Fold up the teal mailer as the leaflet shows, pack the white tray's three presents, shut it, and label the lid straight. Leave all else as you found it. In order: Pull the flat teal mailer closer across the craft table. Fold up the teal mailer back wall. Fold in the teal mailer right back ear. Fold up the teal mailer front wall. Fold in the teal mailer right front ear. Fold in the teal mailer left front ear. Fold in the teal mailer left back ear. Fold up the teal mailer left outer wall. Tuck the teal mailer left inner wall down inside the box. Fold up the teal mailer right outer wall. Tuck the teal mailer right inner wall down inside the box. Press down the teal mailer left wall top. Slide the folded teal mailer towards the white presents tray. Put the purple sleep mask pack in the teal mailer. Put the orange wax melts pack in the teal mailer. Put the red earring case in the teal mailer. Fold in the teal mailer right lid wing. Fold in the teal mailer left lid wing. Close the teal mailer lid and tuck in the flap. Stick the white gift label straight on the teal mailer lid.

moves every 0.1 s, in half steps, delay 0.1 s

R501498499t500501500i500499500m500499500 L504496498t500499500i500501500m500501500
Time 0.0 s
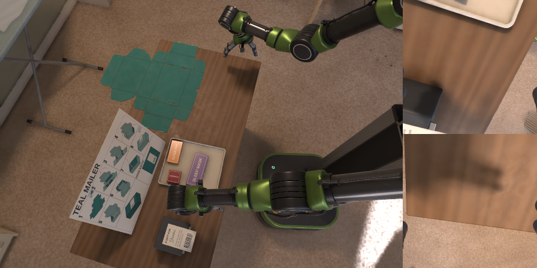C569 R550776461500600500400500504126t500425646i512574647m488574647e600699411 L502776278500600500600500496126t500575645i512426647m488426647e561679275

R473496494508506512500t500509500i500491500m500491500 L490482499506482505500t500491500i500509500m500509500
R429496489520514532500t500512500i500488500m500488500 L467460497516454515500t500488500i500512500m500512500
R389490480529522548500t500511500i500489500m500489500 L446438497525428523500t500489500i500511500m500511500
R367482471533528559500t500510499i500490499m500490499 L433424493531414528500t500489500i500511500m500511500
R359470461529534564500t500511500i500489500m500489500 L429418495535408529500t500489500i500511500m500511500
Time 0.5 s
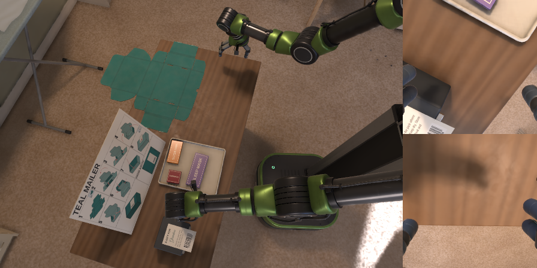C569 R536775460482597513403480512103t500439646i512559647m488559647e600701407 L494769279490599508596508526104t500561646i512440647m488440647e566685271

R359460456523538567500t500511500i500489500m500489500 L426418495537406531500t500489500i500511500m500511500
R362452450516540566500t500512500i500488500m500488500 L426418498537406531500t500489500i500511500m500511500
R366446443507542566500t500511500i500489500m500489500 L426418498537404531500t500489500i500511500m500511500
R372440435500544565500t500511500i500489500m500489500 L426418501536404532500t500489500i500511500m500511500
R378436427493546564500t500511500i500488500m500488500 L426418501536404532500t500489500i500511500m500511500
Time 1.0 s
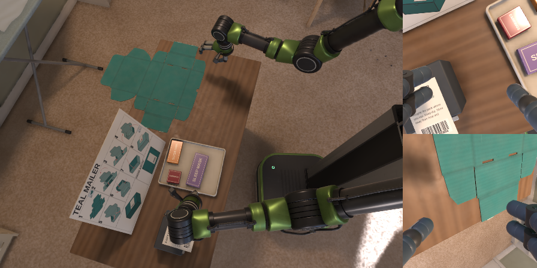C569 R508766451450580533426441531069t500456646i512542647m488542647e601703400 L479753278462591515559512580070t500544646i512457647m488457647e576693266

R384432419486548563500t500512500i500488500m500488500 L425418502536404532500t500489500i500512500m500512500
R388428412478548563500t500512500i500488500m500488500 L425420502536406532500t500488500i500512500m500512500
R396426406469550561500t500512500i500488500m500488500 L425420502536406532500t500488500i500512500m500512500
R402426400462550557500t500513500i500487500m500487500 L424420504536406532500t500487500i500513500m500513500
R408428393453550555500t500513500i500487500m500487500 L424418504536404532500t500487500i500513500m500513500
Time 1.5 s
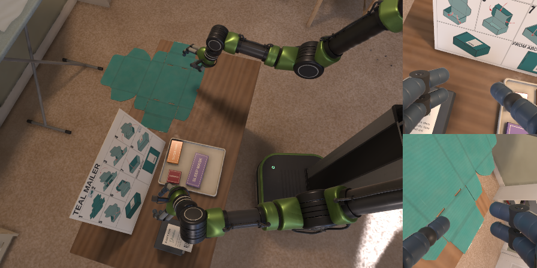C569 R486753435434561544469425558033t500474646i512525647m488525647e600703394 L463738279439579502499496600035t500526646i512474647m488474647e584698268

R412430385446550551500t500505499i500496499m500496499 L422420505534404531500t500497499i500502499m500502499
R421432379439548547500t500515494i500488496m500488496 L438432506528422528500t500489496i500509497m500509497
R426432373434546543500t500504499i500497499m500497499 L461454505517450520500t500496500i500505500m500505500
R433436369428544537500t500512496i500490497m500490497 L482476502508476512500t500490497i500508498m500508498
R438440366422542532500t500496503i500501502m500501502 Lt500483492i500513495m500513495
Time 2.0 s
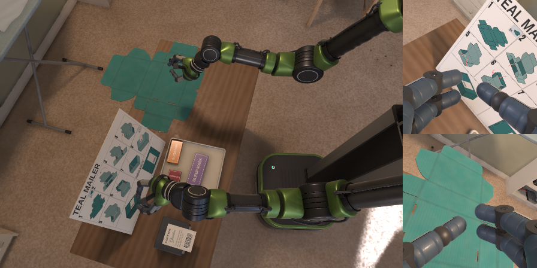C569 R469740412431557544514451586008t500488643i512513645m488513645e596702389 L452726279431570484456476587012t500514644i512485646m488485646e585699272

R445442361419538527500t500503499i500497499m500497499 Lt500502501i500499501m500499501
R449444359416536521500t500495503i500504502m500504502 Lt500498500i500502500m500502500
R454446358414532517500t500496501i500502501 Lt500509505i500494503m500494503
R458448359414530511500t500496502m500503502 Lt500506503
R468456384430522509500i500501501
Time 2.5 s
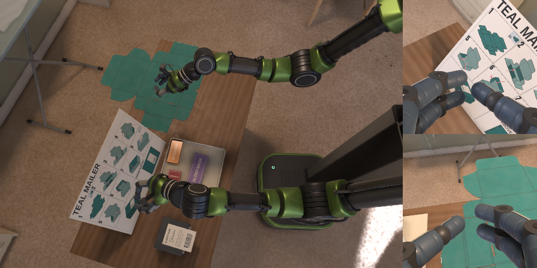C569 R458730385431567527540505591012t500485645i512514646m488514646e591700384 L451726279430570484455475586009t500513645i512487646m488487646e585699273

R482470424455514505500
Lt500501500
hold
hold
hold
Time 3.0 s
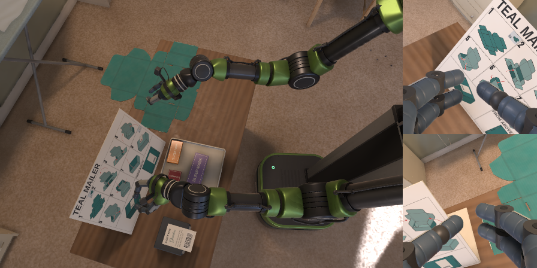C569 R456726375431570517546524586013t500484646i512515647m488515647e589699382 L451726279430570484455476586013t500516645i512486646m488486646e585699273

hold
hold
L503498500
hold
R504496501 L506498500
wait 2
R503498500
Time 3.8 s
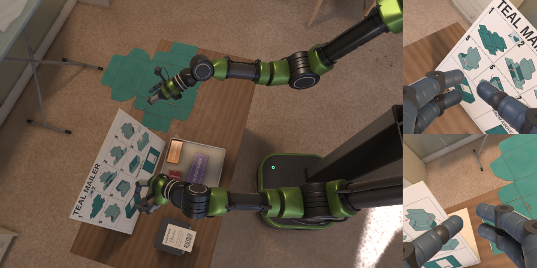C569 R456726375431570517545524586013t500484646i512515647m488515647e589699382 L452726279430570484455476586013t500516645i512486646m488486646e585699273

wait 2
B500499499
B502493496
B505481489
B509467481
B512456474
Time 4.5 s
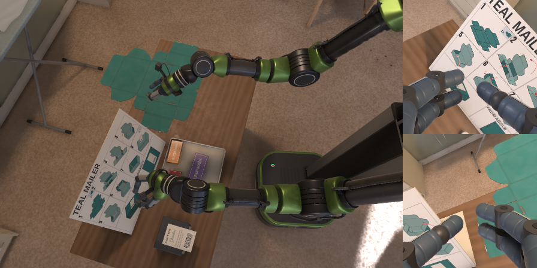C569 R456726386431570520548523585013t500484646i512515647m488515647e590699391 L449726290430570486458475587013t500516645i512486646m488486646e582699282

B514447469
B516440465
B516436462
B516437462
L505496494 B515440464
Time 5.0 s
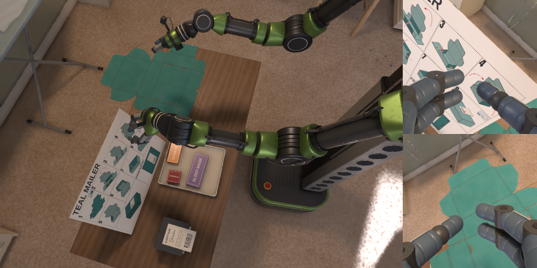C569 R459727444434570528558524578013t500484646i512515647m488515647e593699430 L440726350429570494469476592013t500516645i512486646m488486646e571699322

B514446468
B512454473
B509465479
B506477486
hold
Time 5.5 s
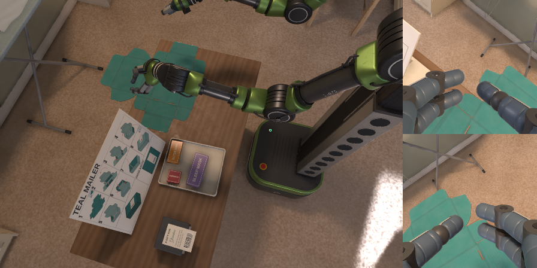C569 R467727484437570533565524572013t500484646i512515647m488515647e598699456 L439726391428570500477476594013t500516645i512486646m488486646e567699351

hold
hold
hold
hold
hold
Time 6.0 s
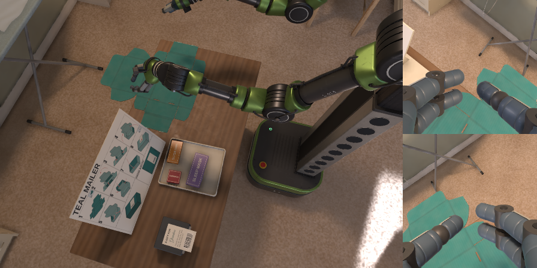C569 R466726482437570534565524572013t500484646i512515647m488515647e598699457 L439726389428570501478475594013t500516645i512486646m488486646e567699352

hold
hold
hold
hold
hold
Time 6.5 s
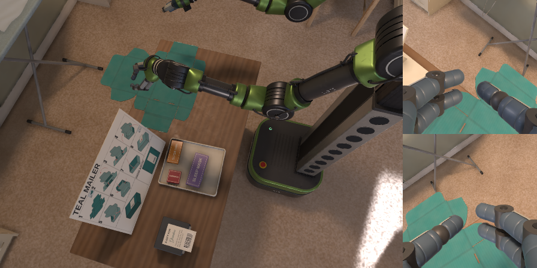C569 R467726483437570534565524572013t500484646i512515647m488515647e598699457 L439726391428570501478476594013t500516645i512486646m488486646e567699352

hold
hold
hold
R503500500 L503500500
R503508500e496508502 L503508500e496508502
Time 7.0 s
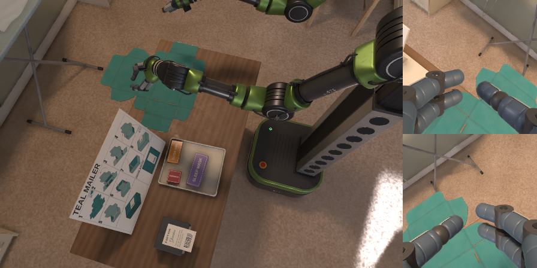C569 R466726483437570534565524572013t500484646i512515647m488515647e598699457 L439726391428570501478476594013t500516645i512486646m488486646e567699352

R504522498e496522502 L504522498e496522502
R504538498e496538502 L503538500e496538502
R503552500e496548502 L503552500e496548502
R500564500e496554502 L501564501e496554502
R500566500e496556502 L503566500e496556502
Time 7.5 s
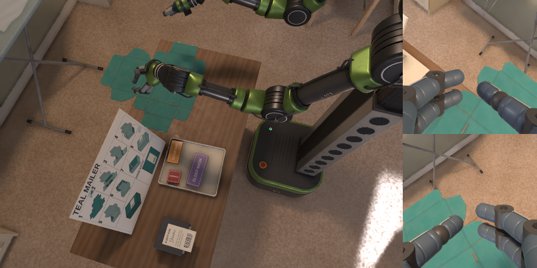C569 R467734483437570534565524572013t500484646i512515647m488515647e598706457 L439734391428570501478476594013t500516645i512486646m488486646e567706352

R503564500e496556502 L503564500e496556502
R503558500e497556500 L504560498e496556502
R504556498e496556502 L504558498e496556502
R503556500e496556502 L503558500e496556502
R503558500e496556502 L501558499e494556500
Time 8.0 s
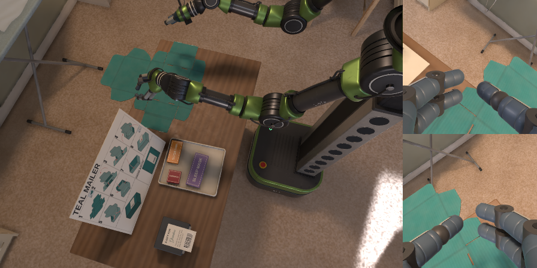C569 R467746483437570534565524572013t500484646i512515647m488515647e598717457 L439746390428570501478476594013t500516645i512486646m488486646e567718352

R503556500e496556502 L501554499e494556500
R501554499e496556502 L501554499e496556502
R501556499e496556502 L503556500e496556502
R501556499e496556502 L503556500e496556502
R503556500e496556502 L503556500e496556502
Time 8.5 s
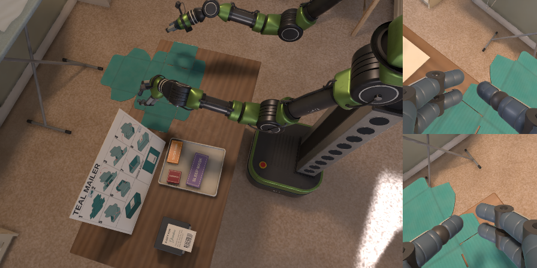C569 R467758483437570534565524572013t500484646i512515647m488515647e598729457 L439757390428570501478476594013t500516645i512486646m488486646e567729352

R503554500e496556502 L503554500e496556502
R503556500e496556502 L503554500e496556502
R503554500e496556502 L503554500e496556502
R503548500e496556502 L503548500e496556502
R503536500e494548500 L503538500e494548500
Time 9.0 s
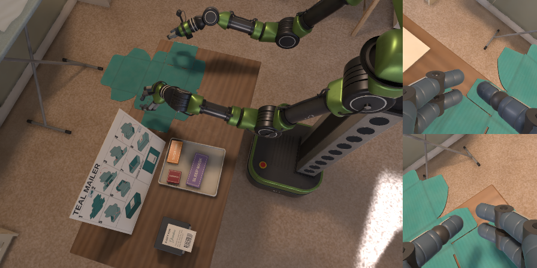C569 R467768483437570534565524572013t500484646i512515647m488515647e598740457 L439768390428570501478476594013t500516645i512486646m488486646e567740352

R503522500e494532500 Le494532500
hold
hold
hold
hold
R475516510 L475518513
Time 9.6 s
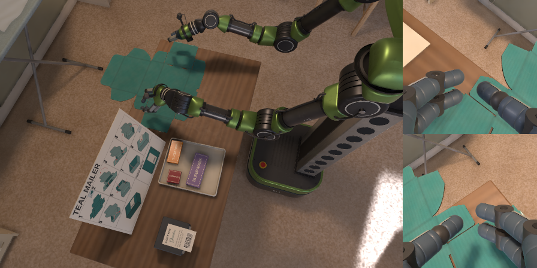C569 R467771483437570534565524572013t500484646i512515647m488515647e598744457 L439771390428570501478476594013t500516645i512486646m488486646e567744352

R447534520 L449534524
R423550528 L428550535
R418560528 L423560538
R436572523499498501500 L438572530500498500500
R458580516 L458580519
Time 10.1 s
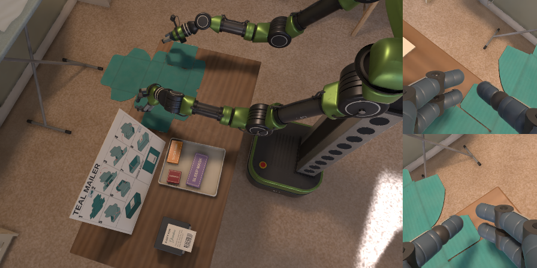C569 R455779487437570533565524572013t500484646i512515647m488515647e585735461 L428779396428570501478476594013t500516645i512486646m488486646e554735356

R485574508 L485574508
R499558501 L501560501
R508546497 L510546501
R511536494 L514538502
R516526488 L520526502
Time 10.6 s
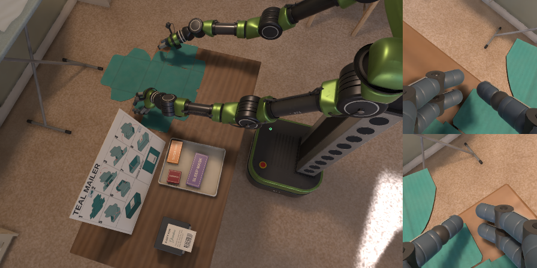C569 R452792488436570533564525573013t500484646i512515647m488515647e578728463 L425792398428570500477476594013t500516645i512486646m488486646e548730358

R522514485 L527512503
R521504486
L518500501
Lm500499501
hold
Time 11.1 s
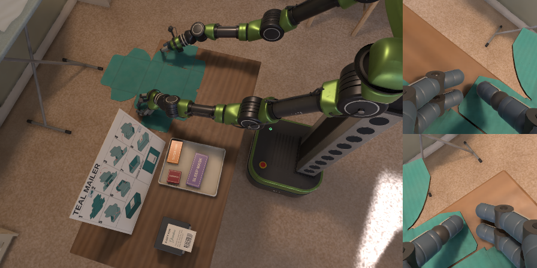C569 R454795486436569533564525573012t500484646i512515647m488513646e581731461 L428795398428570500477476594013t500516645i512486646m488486646e551732358

Lm500498501
Rm500502501
Rm500503501 B500499500
B496491501
B490479501
Rm500504501 Lm500497501 B485468502
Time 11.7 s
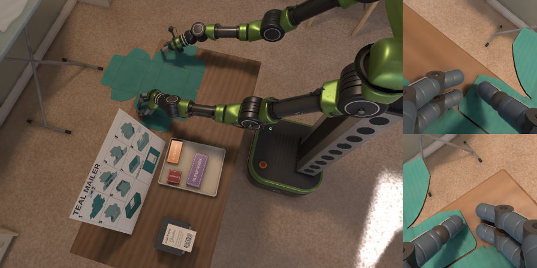C569 R455795487436570533564524573012t500484646i512515647m488512646e583731464 L429795399428570500477475594013t500516645i512486646m488487646e554732361

Rm500506502 Lm500496502 B485467502
B489477501
Rm500506502 B493491500
B488499500
Lm500501500 B474501500
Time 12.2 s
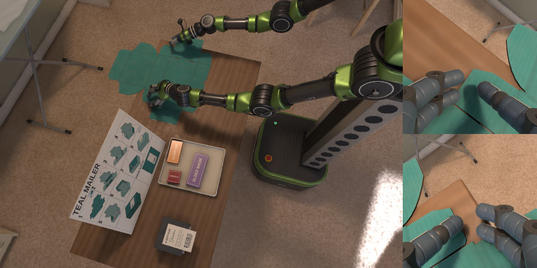C569 R465794498435569532564525573013t500484646i512515647m488514646e592731472 L439794410428569500477476594014t500516645i512486646m488484647e563732368

Rm500504501 B458500501
Lm500492503 B447498501
Rm500506502 L524494506m500490504 B440497500
Rm500506502 Lm500491503 B438497499
Rm500505502 Lm500493502 B440497500
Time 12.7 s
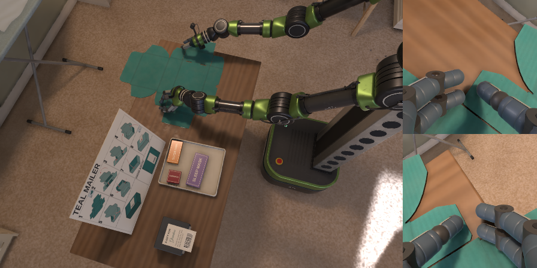C569 R488794489436569532563525573013t500484646i512515647m488515646e618732465 L463794401428569500476476594013t500516645i512486646m488486647e589733361

Lm500496501 B448497500
B459498500
Rm500503501 B474500500
Rm500502501 B488500500
Lm500497500
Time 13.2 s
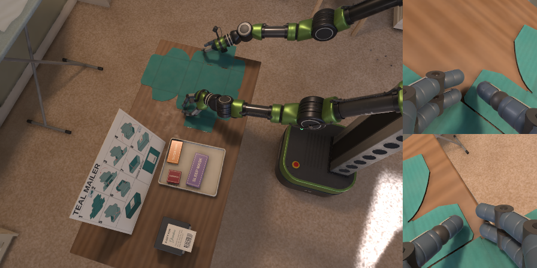C569 R510794484436569532563525573014t500484646i512515647m488517647e635731460 L484794396428569500476476594014t500516645i512486646m488484647e606732357

Rm500501500 Lm500498500
Rm500501500
hold
hold
hold
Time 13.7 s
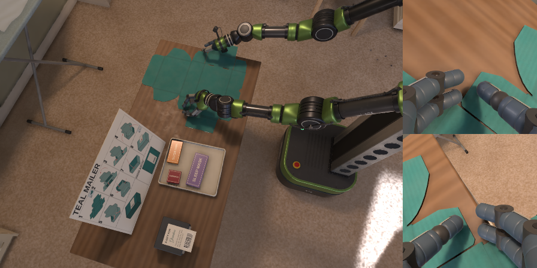C569 R508794485436570532564525573013t500484646i512515647m488515646e635731461 L483795397428570500476476594013t500516645i512486646m488485646e607732357

Lm500497502
Rm500502502
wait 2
R515498495 L515498495
R529498492m500503501 L529498492
R540498488 L540498488
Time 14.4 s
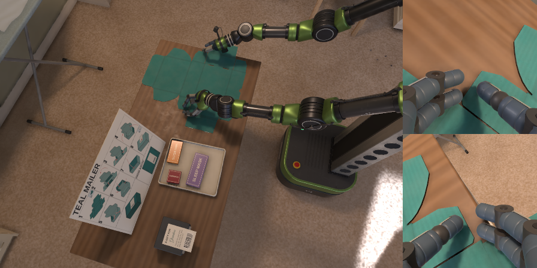C569 R510794484436570532564525573012t500484646i512515647m488514647e638733460 L484794396428570500476476594013t500516645i512486646m488486647e609734357

R549498485 L549498485
R561498480m500504501 L563498481
R573498477 L574498478
R584498473 L582500475
R591498472 L588500472
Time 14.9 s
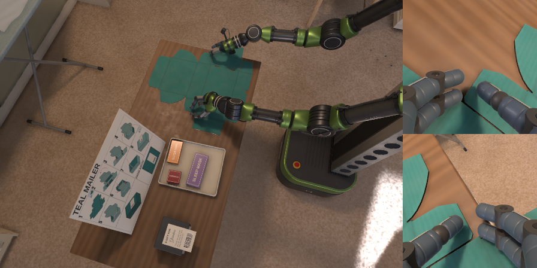C569 R521794481436570532564525573013t500484646i512515647m488515647e651743456 L495794393428570500476476594013t500516645i512486646m488485647e622744353

R591498472 L591500472
R591498472m500502500 L591500472m500497500
R591498472 L591500472
R589500473m500501500 L588500472
R579500475 L579500475
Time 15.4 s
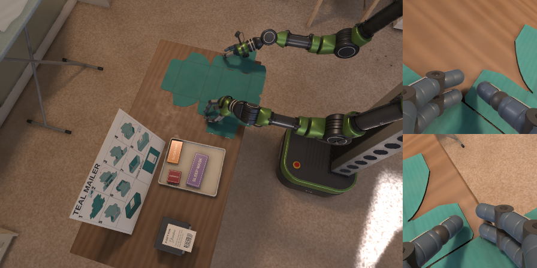C569 R538794475436570532564525573014t500484646i512515647m488516647e670752452 L512794387428570500477476594013t500516645i512486646m488485646e639752347

R567498480 L568500478
R554498485m500500499 L556500483
R543498488 L545500487
R529500492 L531500490m500498501
Rm500500501
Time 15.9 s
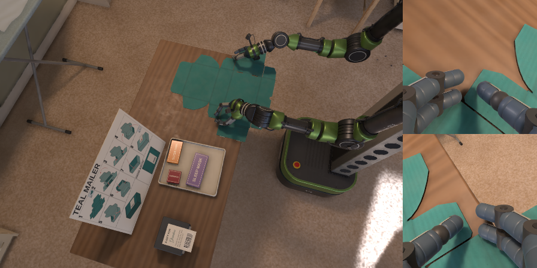C569 R548794472436570532564525573013t500484646i512515647m488515646e680755449 L522794384428570500477476594014t500516645i512486646m488485646e650755344

hold
Rm500499501 Lm500498501
hold
Lm500498501
hold
R506500497 L507500498
R511500497 L511500497
R515500495 L515500495
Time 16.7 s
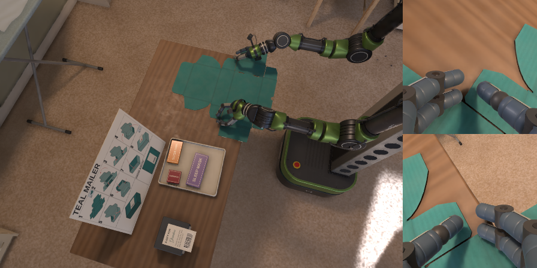C569 R549794472436570532564525573013t500484646i512515647m488514647e681755449 L523794384428570500477476594013t500516645i512486646m488485647e651755344

R515500495 L517500496
R511500497m500501500
hold
R504500498
Rm500502500
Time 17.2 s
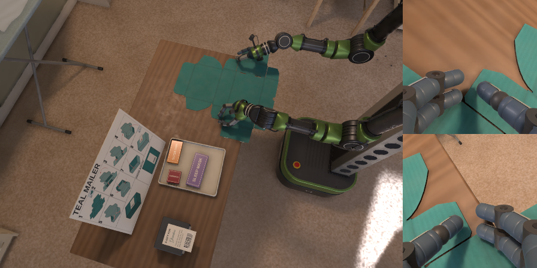C569 R551794471436570532564525573012t500484646i512515647m488514646e683755449 L525794383428570500477476594013t500516645i512486646m488485647e653756344

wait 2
R494486513517494505500t500492500i500508500m500511500 L487462488478510518500t500495500i500504500m500505500
R483470528534488507500t500483500i500516500m500522500 L471424479456518536500
R476456541549482509500t500477500i500524500m500531499 L471394479436528550500i500504500
R472450545556478510500t500481500i500520500m500520500 L485392489428532553500t500497499i500502500m500503499
R471446544557476511500m500509500 L506404505423536549500t500493497i500505498m500506498
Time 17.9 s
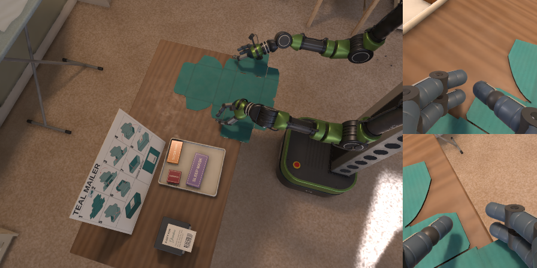C569 R549790475432562539558513580051t500466646i512532647m488537646e682755449 L521784380417555494489494599005t500511645i512489646m488490647e654756343

R471444541557476511500 L522418517422538548500t500498500i500501500m500502500
R469442537559476510500 L534432528420540543500t500496499i500503499m500503499
R469442534561474510500t500499500 L541444535420542543500t500503502i500499501m500498501
R467440530561474510500 L546452542420544541500t500503501
R467440527563472511500 L552460547420544538500
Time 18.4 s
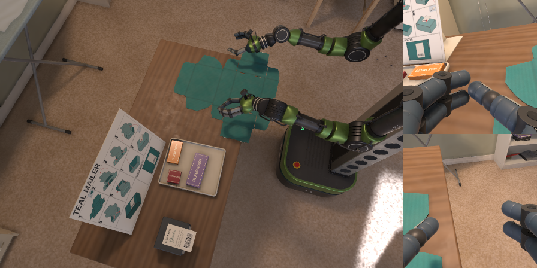C569 R542779483421539547544483588065t500459646i512540647m488542646e678754451 L526768385403523497508545589000t500508645i512492646m488493646e661757342

R466440523564472510500 L555464553420546538500
R464440522567470510500 L561472555420546535500
R460440518571466508500 L565478559420548535500
R457442515577464508500 L569484560420548535500
R452444508582458507500 L572490563421550534500
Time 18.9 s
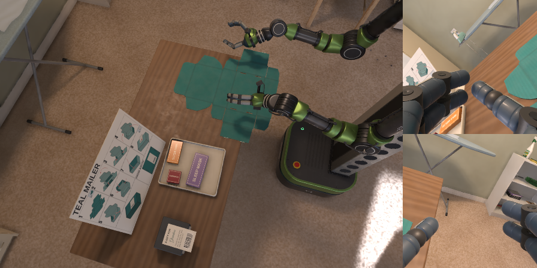C569 R535767488410514542528447580065t500458646i512541647m488542646e672753454 L537762395402503521513586549002t500510645i512491646m488491647e668757340

R451450504589452506500 L577496561421552534500
R446458497601440505500 L578504560421552531500
R444470487613430503500 L582510558421554531500
R448490480619418500500 L585516555422554529500
R456510474620410498500 L589522551421554528500
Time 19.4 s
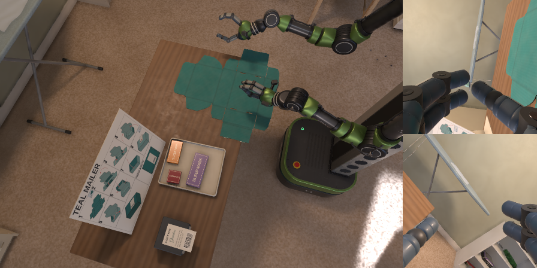C569 R524758487400494508508408537065t500458646i512541647m488542646e661748460 L552762408415502553500600495002t500510645i512491646m488491647e673757336

R472532472610408495500 L590530544422554526500
R489548471596412493500 L592538538421554525500
R507558474577420489500 L592546530422556524500
R520560478560430490500 L592554521420556522500
R530560479548436489500 L587570503419554518500
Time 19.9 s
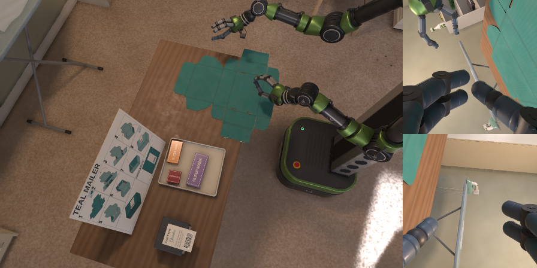C569 R520766481413512452502404473066t500458646i512541647m488542646e647738468 L569769417437524574473582450002t500510645i512491646m488491647e678756332

R536558481542442489500 L577586486418552512500
R542554484536444490500 L560604460417544505500
R545552487533446490500 L541612443421536501500
R550550489528446490500 L523598451442524499500
R553548492526446492500 L511578467466514499500
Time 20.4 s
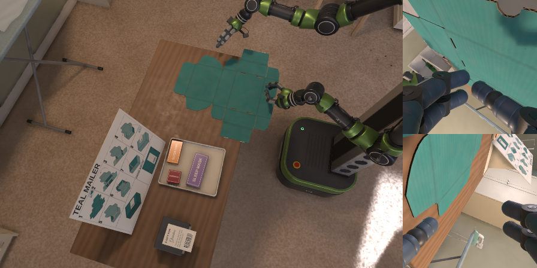C569 R527778477439533428511414451066t500458646i512541647m488542646e641732472 L582788412457560568448545428002t500510645i512491646m488491647e680755329

R556546494524446492500 L505558486
R555540496521448492500 L503548494
R541528497515462492500 L503532497
R524516492
R507506463
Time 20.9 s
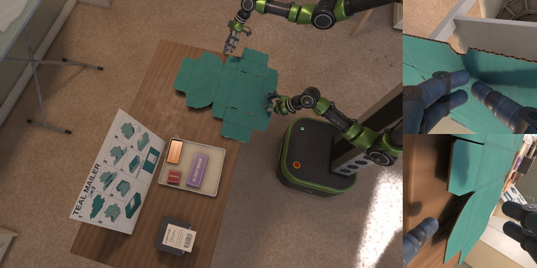C569 R537787476466546418523420445066t500458646i512541647m488542646e637727475 L583799409461566563445538426002t500510645i512491646m488491647e680755329

R495500428
R488498400
R486498387 L501500499t500501501
R484498383
R485498389 L500494500
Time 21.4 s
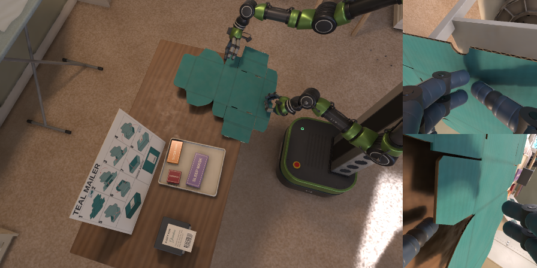C569 R536787461468548418524420444066t500458646i512541647m488542646e638732467 L583800409460566563445538426001t500510645i512491646m488491647e680755329

R490498418 L494462500
L483430504
L454422509
L424436515
R501498499 L399462519
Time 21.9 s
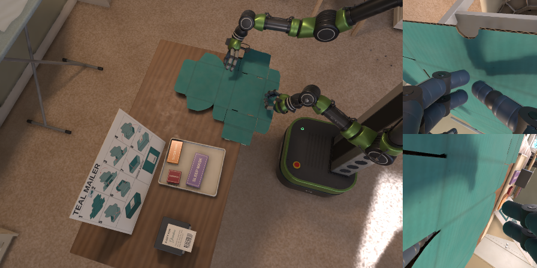C569 R534787449468548418524420444066t500458646i512541647m488542646e639734462 L579791409460566563445538426002t500511646i512491646m488491647e676756333

L386482521
Rt500500499 L388510520
L399530516
L428546511
L459548506
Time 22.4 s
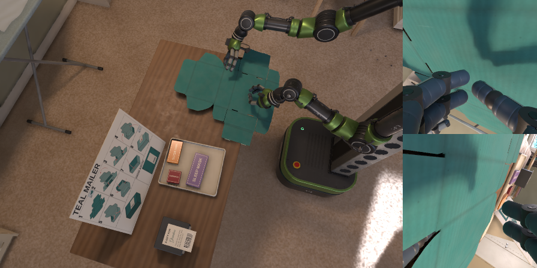C569 R534788449468548418524420445066t500458645i512541647m488542646e639734462 L559791414461566564445539426002t500511646i512491646m488491647e661756344

L485538502
Lt500501500
Rt500501501 L500514500
Rt500502501 Lt500504501
Rt500503501 Lt500505502i500500501
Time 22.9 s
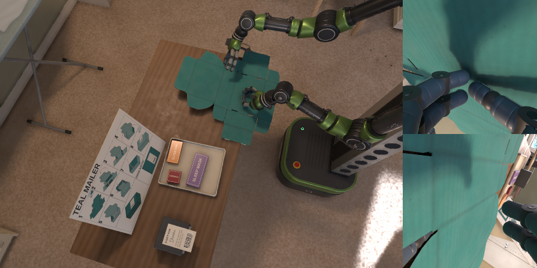C569 R534787449468547418524420445069t500455645i512541647m488542646e639733462 L555795414460566564445539426000t500507644i512490646m488491647e659756345

Rt500505500
Lt500506502
Rt500506500
Lt500507502
R507494490503496503500t500506500 L501512499t500507503
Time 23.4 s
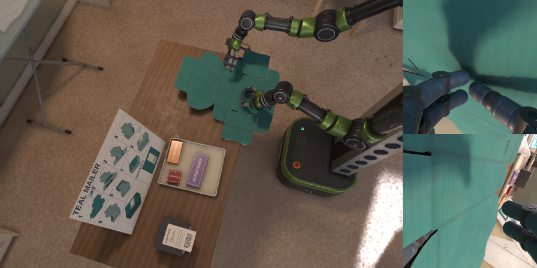C569 R534787449468547418524420445068t500456646i512541647m488542646e639733462 L555795414461566564445539426000t500508644i512491646m488491647e659756345

R513490480505490507500 L501516499t500508503i500500502
R524478473502486515500
R536466473500482524500 Lt500508503
R548460474496478531500t500507500 Lt500508503i500499502
R557458476498478538500t500508499 Lt500508503
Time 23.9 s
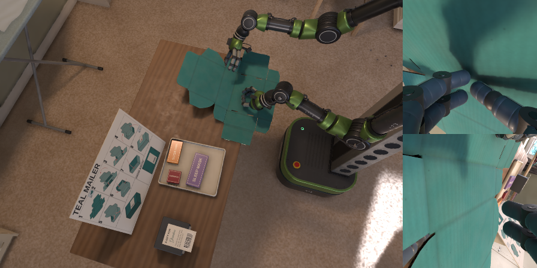C569 R537784446470546416534424445068t500455646i512541647m488542646e645739460 L555795414461566564445539426001t500509645i512492646m488491647e659756345

R567464474501482547500 Li500498502
R575474474507492558500t500508500 Lt500508503
R582486472510498563500
R584498473510502566500 Li500497502
R578506474507512558500
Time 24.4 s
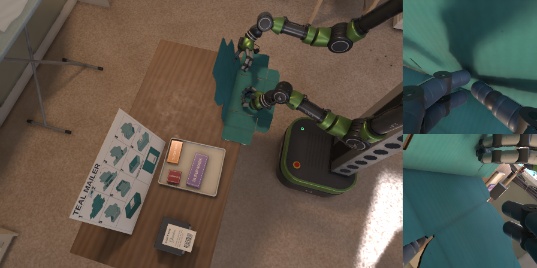C569 R550779442463538415562442447065t500459645i512541647m488542646e667751455 L555796414460566564445539426001t500510645i512492647m488491647e659756345

R568514475499522548500
R558516477493528540500
R552520482492528533500t500504500 Lt500508503i500496501
R542520487493522526500
R531516490497516519500t500502500
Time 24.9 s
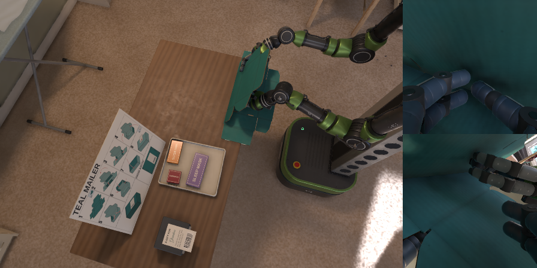C569 R561781438442524422569463437063t500461646i512541647m488542646e690756448 L555796414460566564445539426001t500510645i512491647m488491647e659756345

R507504498500502503500 Lt500509503
R480488507503488484500t500500499
R458480516504476469500 Lt500510503
R443478521505470459500t500499500 Li500501500
R435480524502472450500t500498500 Li500502499
